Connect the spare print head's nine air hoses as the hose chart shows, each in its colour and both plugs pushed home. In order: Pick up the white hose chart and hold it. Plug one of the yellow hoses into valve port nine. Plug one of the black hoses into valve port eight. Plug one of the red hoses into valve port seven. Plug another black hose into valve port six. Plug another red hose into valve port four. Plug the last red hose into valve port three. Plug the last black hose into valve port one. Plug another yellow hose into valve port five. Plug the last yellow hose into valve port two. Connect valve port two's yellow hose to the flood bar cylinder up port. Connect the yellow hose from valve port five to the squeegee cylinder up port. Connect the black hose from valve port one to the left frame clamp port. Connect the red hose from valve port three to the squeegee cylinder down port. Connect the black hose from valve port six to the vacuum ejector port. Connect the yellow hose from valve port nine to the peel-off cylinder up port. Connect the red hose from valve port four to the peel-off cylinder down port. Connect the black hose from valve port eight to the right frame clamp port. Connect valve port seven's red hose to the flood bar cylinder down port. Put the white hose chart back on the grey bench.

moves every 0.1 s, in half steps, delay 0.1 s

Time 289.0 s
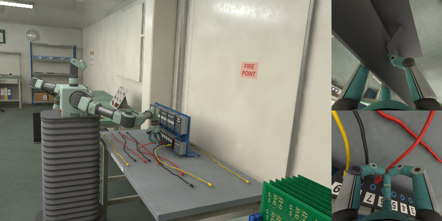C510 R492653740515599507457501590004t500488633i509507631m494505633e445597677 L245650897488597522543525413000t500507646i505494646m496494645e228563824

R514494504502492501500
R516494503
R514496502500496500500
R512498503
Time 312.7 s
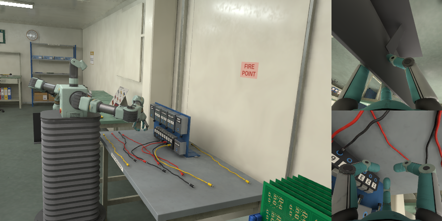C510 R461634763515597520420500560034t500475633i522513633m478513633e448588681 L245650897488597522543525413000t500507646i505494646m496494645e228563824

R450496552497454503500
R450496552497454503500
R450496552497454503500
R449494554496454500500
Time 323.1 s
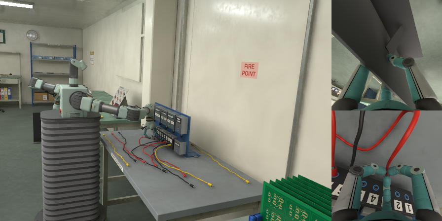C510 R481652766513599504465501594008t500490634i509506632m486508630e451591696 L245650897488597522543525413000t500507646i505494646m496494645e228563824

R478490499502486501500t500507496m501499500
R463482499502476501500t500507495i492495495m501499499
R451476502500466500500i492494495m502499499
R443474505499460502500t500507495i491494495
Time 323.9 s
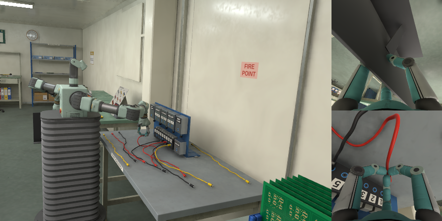C510 R467647768510599508436500577005t500492634i508506633m489506629e451589693 L245650897488597522543525413000t500507646i505494646m496494645e228563824

R453498547499456502500
R456504555500456500500t500509494i489492493
R458508558500456500500m501499500e497526560
R461510562500456500500t500509493i489492492e495526559
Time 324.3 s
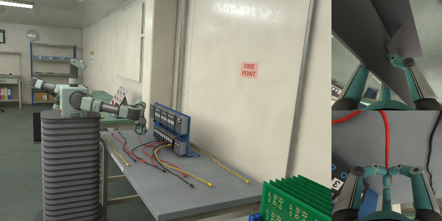C510 R459647777507599510418500557003t500492634i508507633m491505628e451590699 L245650897488597522543525413000t500507646i505494646m496494645e228563824

R460510563500456500500t500510493i488491492m502499500e494524563
R460510563502456501500m502499499
R459512561502458501500i488491491
R465514554500462500500t500511492i487490491m502499499
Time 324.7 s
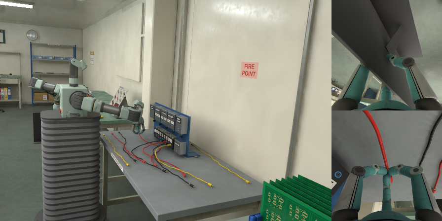C510 R452649789503599512406499534002t500493635i508507634m492505628e450594710 L245650897488597522543525413000t500507646i505494646m496494645e228563824

R470520548501468498500
R479530532501476498500i486490490m503499499
R485540518502486501500t500511491i486489489m503498498
R493544506502494501500t500512491
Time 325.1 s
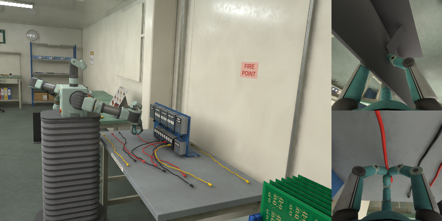C510 R447655797501599512401500515002t500493635i508507634m492505628e448600719 L245650897488597522543525413000t500507646i505494646m496494645e228563824

R497542501t500511491
R499528497t500505494i492493493m499501500
R499514497t500492497i505500497m492505503
Rt500483499i513505499m487508504
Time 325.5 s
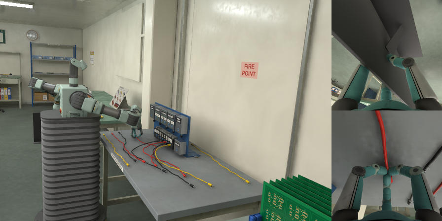C510 R446661798501599512401499514004t500491634i508506633m491505629e446604719 L245650897488597522543525413000t500507646i505494646m496494645e228563824

Rt500483498i515507499m487507504
Ri511506501
Rt500497499i505502500
Rm498501501
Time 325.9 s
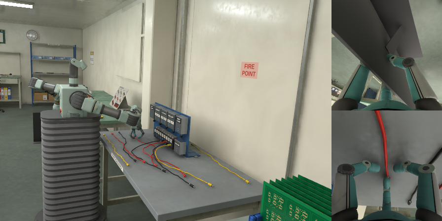C510 R446661798501599512401499514034t500474632i521513632m479512632e446604719 L245650897488597522543525413000t500507646i505494646m496494645e228563824

hold
hold
R499494497
R499476497
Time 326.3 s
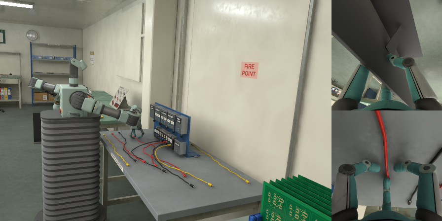C510 R446661798501599513401499514034t500475632i522512632m478512633e446604719 L245650897488597522543525413000t500507646i505494646m496494645e228563824

R499456497500498500500
R500436496500490500500
R500428496500480500500
R499426497500468500500
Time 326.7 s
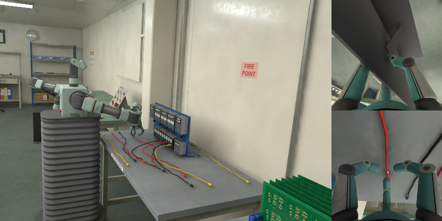C510 R446654798501599512401499511034t500475632i522512632m478513633e447600720 L245650897488597522543525413000t500507646i505494646m496494645e228563824

R499430497500460500500
R498434499500456500500
R499438497500456500500
R498442499500456500500
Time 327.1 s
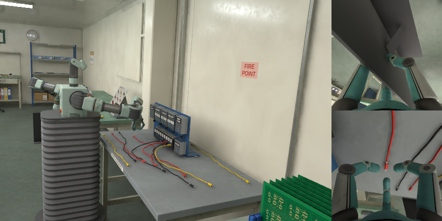C510 R446642798498599512401500488034t500475632i522512632m478513633e449592720 L245650897488597522543525413000t500507646i505494646m496494645e228563824

R499446497500458500500e501478513
R499456497500464500500
R499464497500472500500
R499478497
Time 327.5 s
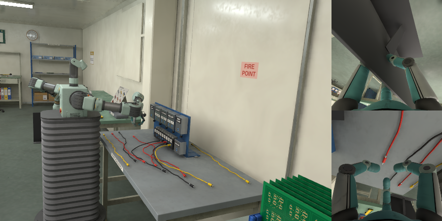C510 R446633798495599511407500463034t500475632i522512632m478513633e450587722 L245650897488597522543525413000t500507646i505494646m496494645e228563824

R500488496500492500500
hold
hold
hold
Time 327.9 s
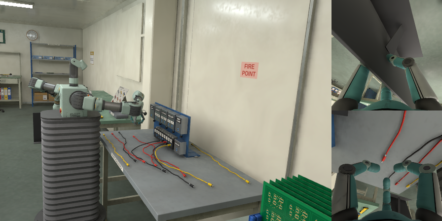C510 R446632798495599511408499460034t500475632i522512632m478513633e450587722 L245650897488597522543525413000t500507646i505494646m496494645e228563824

R496516498500498500500
R494540499500496500500
R488570501500492500500
R488592503501490498500
R488606503501490498500
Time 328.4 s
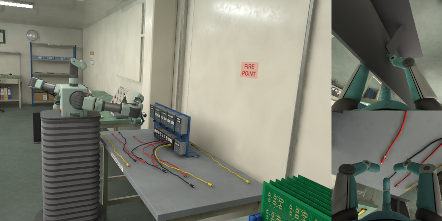C510 R445638798494599511409499458034t500475632i522512632m478513633e449591722 L245650897488597522543525413000t500507646i505494646m496494645e228563824

R488606503503492499500
R493592501
R496572498
R499552497500498500500
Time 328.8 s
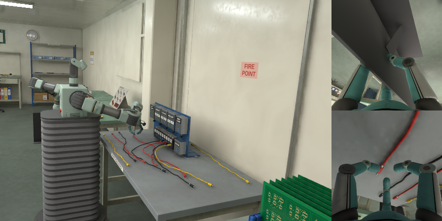C510 R443656799494599511411500453034t500475632i522512632m478513633e445605723 L245650897488597522543525413000t500507646i505494646m496494645e228563824

R500538496
R500522496
Ri500500501
Rt500504501i499499503m504498500
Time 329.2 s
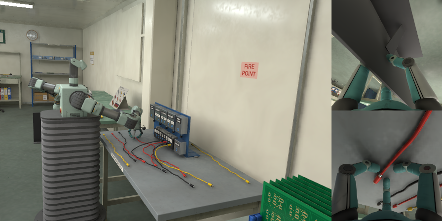C510 R443663799494599511412500453033t500475632i521512630m478513633e443610723 L245650897488597522543525413000t500507646i505494646m496494645e228563824

Rt500505501i498499503m505497500
hold
Rt500503500i498499502m505497499
Rt500502500i498499502m505497499
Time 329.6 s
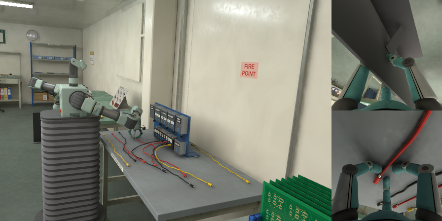C510 R444663799494599510412500453024t500480632i518511630m482510633e443610723 L245650897488597522543525413000t500507646i505494646m496494645e228563824

Rt500502501m505498500
Rt500503501i499499503m504498500
Rt500503501i499499503m504498500
Rt500503501i499499503m504497500
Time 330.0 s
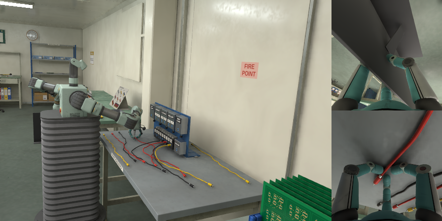C510 R444663799494599510412500453016t500484632i515509630m488507633e443610723 L245650897488597522543525413000t500507646i505494646m496494645e228563824

Rt500503501i498499502m504497500
Rt500503501i498499502m504497500
Rt500504501i498499502m504497500
R497508497i498499502m505497500
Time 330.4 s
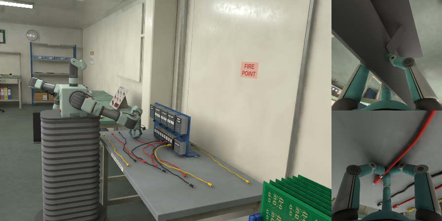C510 R443663799494599511412500453010t500487632i513508631m491505633e443610723 L245650897488597522543525413000t500507646i505494646m496494645e228563824

Rt500499500i497498501m501499499
hold
Rt500502499i499499500m503498498
Rt500506498i496498498m507496496
